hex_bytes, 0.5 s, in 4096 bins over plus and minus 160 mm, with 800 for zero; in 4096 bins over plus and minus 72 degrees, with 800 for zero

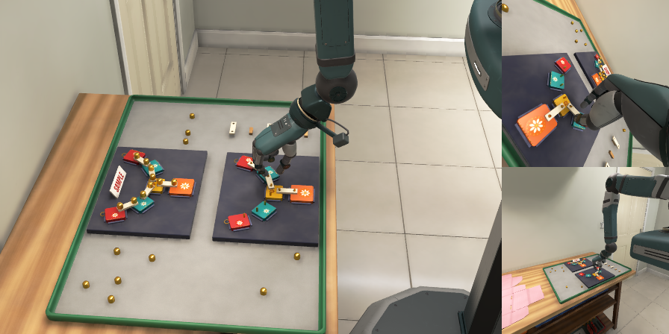R 37 882 1003, -3 99 16, -98 1 -21, 6, tips 15 31 124, 15 62 125, 7 43 74. Base. Camera 945, -1 66 75, 100 1 0

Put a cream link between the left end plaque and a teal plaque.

5E07778288117E287EEB38007F280080680E801800800800800800800
